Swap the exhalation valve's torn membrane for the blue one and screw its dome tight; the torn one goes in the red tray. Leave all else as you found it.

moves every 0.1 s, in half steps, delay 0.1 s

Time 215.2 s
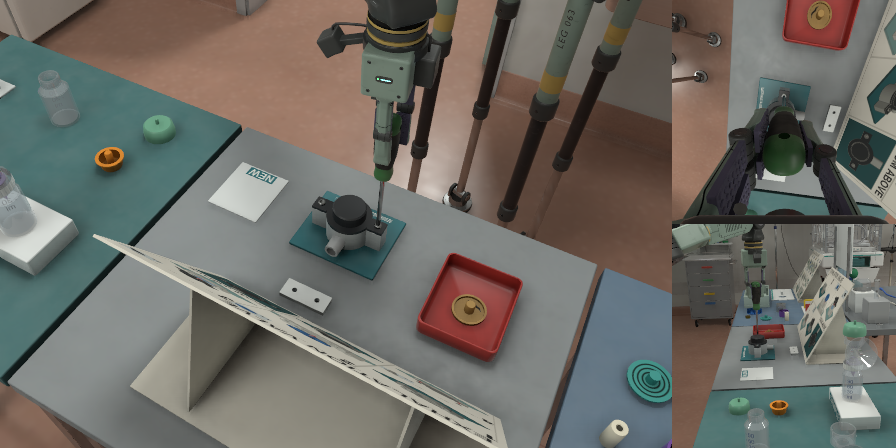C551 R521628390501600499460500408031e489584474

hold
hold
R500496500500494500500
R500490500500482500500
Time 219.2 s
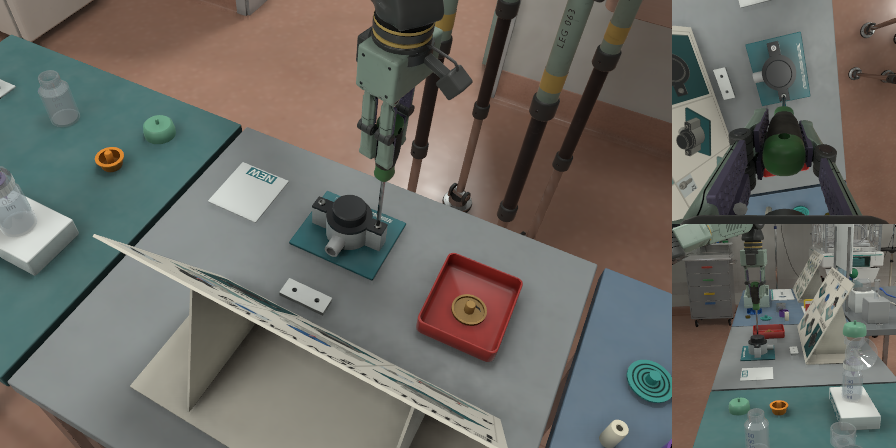C551 R521628391498600501580500560031e489584472

R500504500502612499500
R502504499502612499500e499502498
R502504499500616500500e500500500
R500504500502614499500e497508499
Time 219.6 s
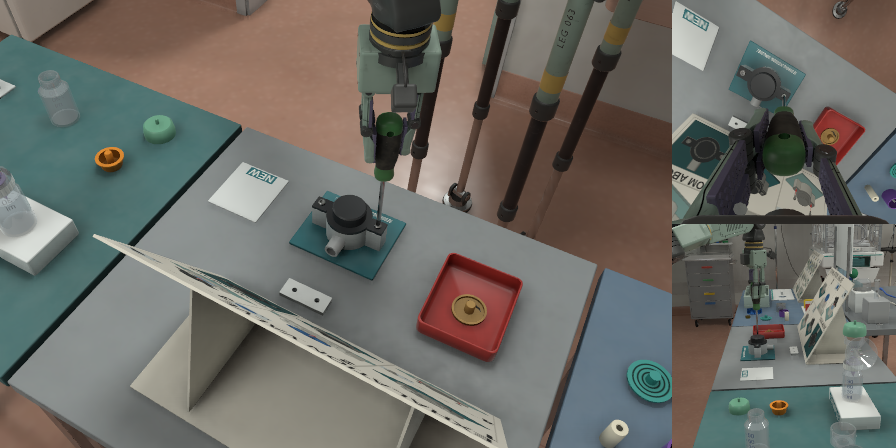C551 R521628390500600502598501483031e490584472

R500504500502614499500e499500505
R500504500500612500500e497504502
R500506500500612500500e495508503
R499506498501614497500e494512501
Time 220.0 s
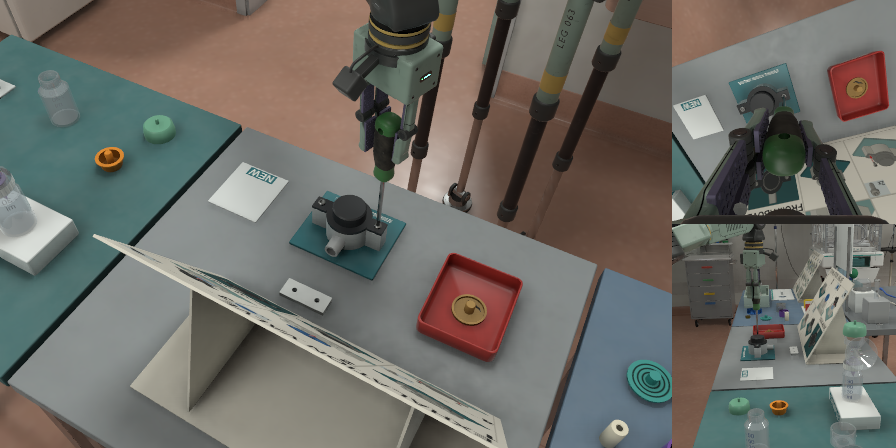C551 R521628390501600501553500415031e489584473

R499506498501614497500e497502507
R500506500500610500500e501492509
R500506500500572500500
R500506500499530498500
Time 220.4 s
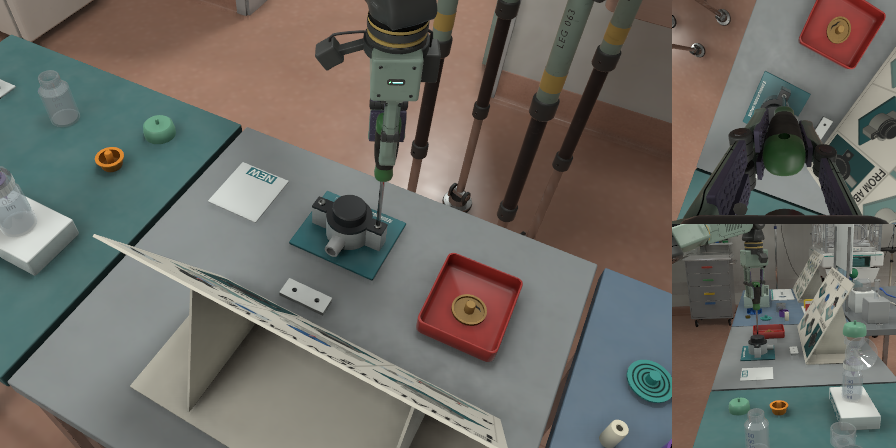C551 R521628390501600500488500401031e489583474

hold
hold
R499494498502498499500
R499484498502488499500
